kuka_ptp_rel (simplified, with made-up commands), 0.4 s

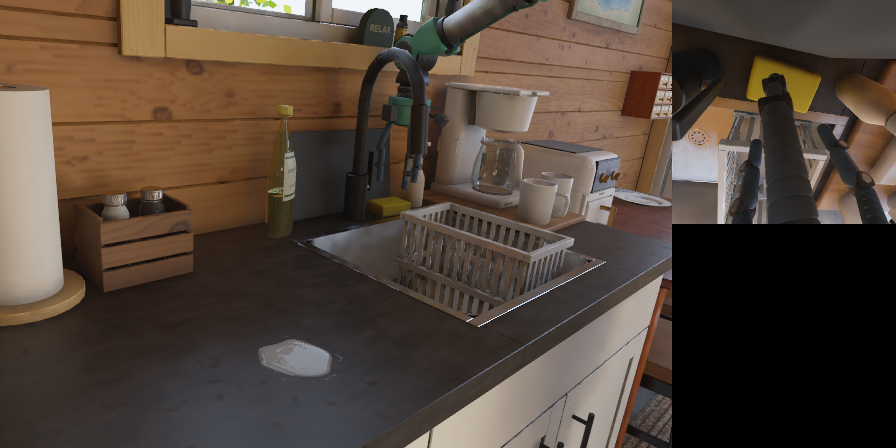R joints 48 42 20 56 0 62 -57, 647 -681 243, 1 0 -100, 16 -99 0, 86. Torso joints 157. Camera 789 621 524, 0 -95 -30, -100 -3 8

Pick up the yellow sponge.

PTP_REL {A1 0.33, A2 2.81, A3 -0.75, A4 -2.46, A5 0.00, A6 0.39, A7 -0.33}
